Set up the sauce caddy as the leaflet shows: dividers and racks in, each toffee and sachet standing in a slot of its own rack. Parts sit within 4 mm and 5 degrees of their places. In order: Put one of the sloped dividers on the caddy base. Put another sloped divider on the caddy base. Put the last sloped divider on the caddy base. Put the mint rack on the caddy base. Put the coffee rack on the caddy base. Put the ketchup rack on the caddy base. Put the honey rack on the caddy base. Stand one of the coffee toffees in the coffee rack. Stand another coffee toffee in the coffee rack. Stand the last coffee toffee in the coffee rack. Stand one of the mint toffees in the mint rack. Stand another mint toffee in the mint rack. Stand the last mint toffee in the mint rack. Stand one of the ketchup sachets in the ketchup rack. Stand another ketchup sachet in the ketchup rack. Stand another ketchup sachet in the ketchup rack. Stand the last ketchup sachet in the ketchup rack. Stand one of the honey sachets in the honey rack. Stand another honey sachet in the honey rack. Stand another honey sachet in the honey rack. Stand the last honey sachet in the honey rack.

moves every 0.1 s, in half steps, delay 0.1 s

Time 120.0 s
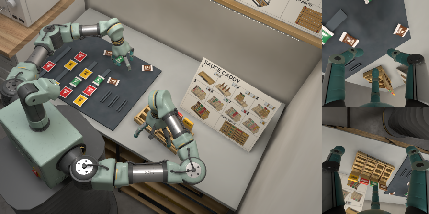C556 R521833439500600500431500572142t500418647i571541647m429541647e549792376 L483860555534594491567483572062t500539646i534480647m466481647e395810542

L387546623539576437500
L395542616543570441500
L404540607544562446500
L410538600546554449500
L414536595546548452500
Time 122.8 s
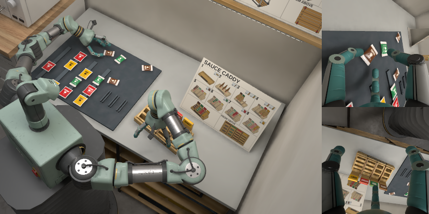C556 R521833438500600500431500572142t500418647i571541647m429541647e549792376 L457880593579560489559420493062t500539646i534480647m466480647e378829538

L521528494t500488500i490506500m511506500
L511518494i490506500
R497498500 L504510495t500498499i497502499m503502499
R493498508504498502500t500504500i497498500m503498500 Lt500491497i488507495m512507495
R481502535513490510500t500512500i490494500m510494500 Lt500484494i478511490m522511490
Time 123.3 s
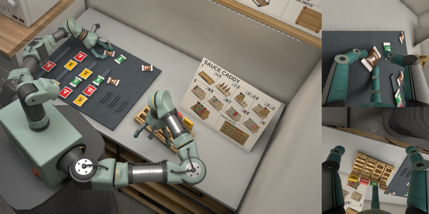C556 R521833439500600500431500572142t500419647i570540647m430540647e549792377 L460884592579560489560420492042t500529646i526487646m475487646e383830537

R466508567524482522500i490494500m510494500 Lt500477491i471515485m528515485
R448514603538474529500t500510499i491495499m509495499 Lt500485493
R437518627548468536500t500507500i491495500m509495500 Lt500496498i476506489m524507489
R428520642557466537500t500506500i490495500m510495500 Lt500517508i499491503m501491503
R423520648559464538500t500505500i490494500m510494500 L499494496i499489504m501489504
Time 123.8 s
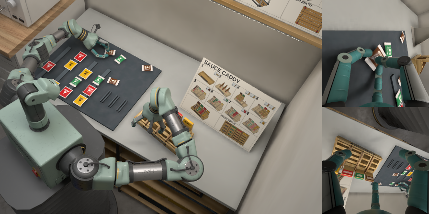C556 R512836458481596522422472556111t500435647i554532647m446532647e548805385 L460885592579560489560420492025t500512640i524496644m475496645e383830537

R422522651565466535500t500506500i490494500m510494500 L499486496i498489503m502488503
R421522652567468534500t500507500i490494500m510494500 L499476493t500504502i497493501m504493501
R422524651570470532500t500508500i490494500m510494500 L500458487500502497500t500501501i495494500m505494500
R422524651570472529500t500508500i490494500m510494500 L503440475504506495500
R426522646571476526500t500509500i490494500m510494500 L510428441507514487500i494499499m506499498
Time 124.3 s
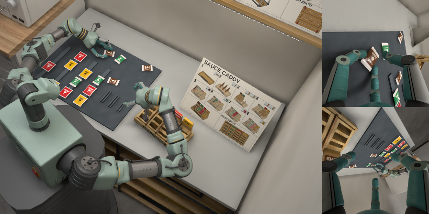C556 R496840490453572551424438518082t500445647i540523647m460523647e540828398 L460880591579560489559420491042t500525647i525482649m475482649e379829537

R430522635566480523500t500509500i489494500m511494500 L517426404511524479500i493501498m506501498
R446516603553488517500t500509500i489494500m511494500 L522428369517532469500i493502498m507503497
R464510568536494510500t500512500i489494500m511494500 L528430347519538463500i492503497
R483504533t500512500i489494500m511494500 L531432337521538458500i492504497m508504497
R493500513510500503500t500512500i495497500m505497500 L533432333521538456500i491504497m508504497
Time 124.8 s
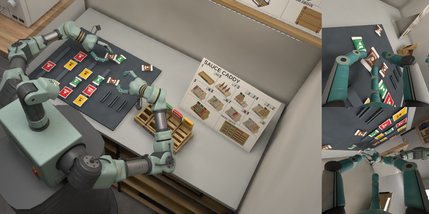C556 R486842510441548565431429489047t500461647i524514647m476514647e528843407 L464867569586546478540412473041t500526647i525484648m475484648e361832534

Rt500512500i495497500m505497500 L533434333523536454500i491504497m509504497
R500498500503500500500t500512500 L533434333523534452500i490504497m510504497e469550463
Rt500502499i494496498m506496498 L531436334523532452500e479556460
Rt500503500i499499500m501499500 L531438337523530452500i490504496m511503497
Rt500502499i497499499m503498499 L525444356520524457500i489503496
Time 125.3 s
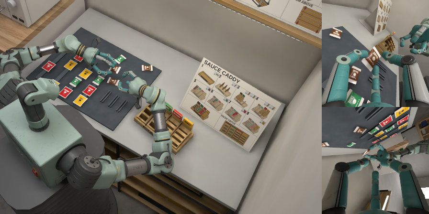C556 R486842511441546566431429488030t500473646i518510646m482510646e527844408 L470854536590523464504411454038t500526647i525487647m475487647e353840527

Rt500507499i495497498m505497498 L521454383516518465500m512502496
R499498496t500501500i501500500m500501500 L514468423510512477500i488502496m512502496
Rt500501501i503501501m497502501 L508480458m513502496
L503490480502504493500i487502496
Lm514502496
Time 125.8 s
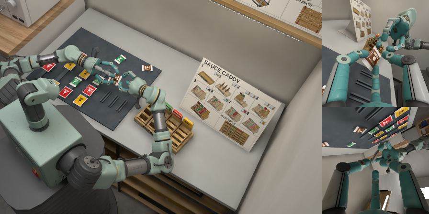C556 R486842511441546566431429488027t500477647i518510646m482511646e527844408 L473848521590511457486416448038t500526647i525488647m475487647e353845523

hold
Li486501496
L500498497m515502495
Li485501495
R499498498 Lm516502495
R491502502501498502500 Li484501495
R483506508504498502500 Lm517502495
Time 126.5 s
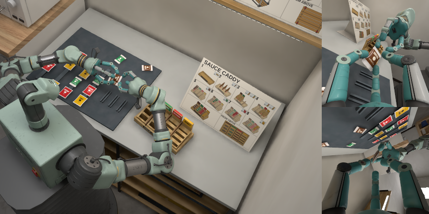C556 R486842511441546566431429488029t500477647i520511647m481511647e527844408 L473848521590510457485416448038t500526647i524487647m475487647e353846523

R469514519
R460520526504498502500 Li483502495m518502494
R460522531
R466520529t500505500i496498500m504498500 Li482502494
R476512518t500506500i495498500m505497500 Lm519503494
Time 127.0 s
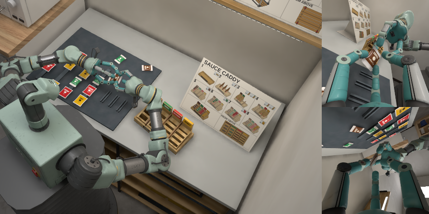C556 R480846515440544566432428486029t500477647i520511647m481511647e523847412 L473848521590510457485416448038t500526647i524487647m476487647e353846523

Rt500506500i495498500
Rt500506500i495497500m505497500 Li481502493m519503493
Rt500500499i495497500m505497500 Lm520503493
Ri499499500m505497500 Li480502493
Rt500505498i496498498m503498498
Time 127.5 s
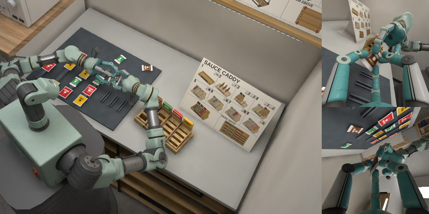C556 R478847517440544566432428485016t500482647i513508647m487508647e521848413 L473848521590510457485416448038t500526647i524487647m476487647e353846523

Rt500510497i495496497m504497497 Lm521503492
Ri495496497 L500496497t500504500i483500493m517500493
R500494497t500507497m503496497 L500494497t500513500i491495495m509495494
R500492497i497495497 L500492497t500518500i498491496m502491496
R500490497m502495498 L500490497i500490497m500490497
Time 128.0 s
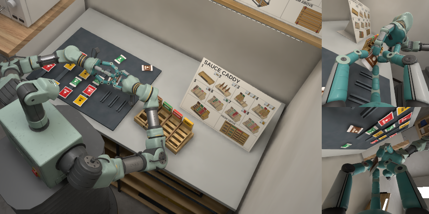C556 R478847517440544566432428485013t500484647i511508646m489508646e521848413 L473848521590510457485416448045t500533647i525485646m475485646e353846523

R500488497i498495498m501496499 L497490500i502491498m497491498
L489486499i504493499m496493499
R504492495 L477484503501500502500t500495500i503501501m497501501
R508494491 L456480509499498506500t500496499i502507502m499507502
R518494484500498497500i500495499m500495499 L442486520495498514500t500490498i493512500m507512500
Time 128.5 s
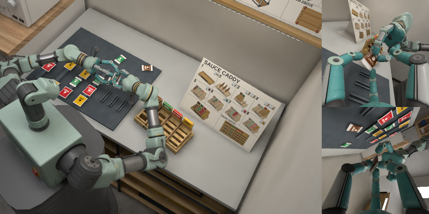C556 R478846517440544566432428485012t500484647i511508646m490507646e522847413 L471846521590511457485416448062t500542647i529476644m471476644e351844523

R531500468502492483500 L447514539489490534500t500498500i502504502m498504502
R546508455500486464500 L461552558480484556500t500500501i506499502m494499502
R562522437499474440500 L479586574475474575500
R574532422496462422500 L490608586470464586500
R582538414491452411500 L495614588473456586500
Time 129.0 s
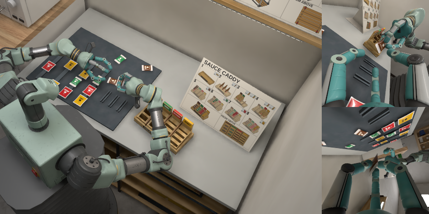C556 R485848510444556562420443479012t500483647i511507646m489507646e531839408 L463854531586533462516411457060t500539647i533481647m467481647e347831529

R584542410489444407500 L497608581477454581500
R586542408486438410500 L496582564485462562500
R584544410481432413500 L498552540491474540500
R581542412476432423500 L499526521497484522500
R574542420473434432500
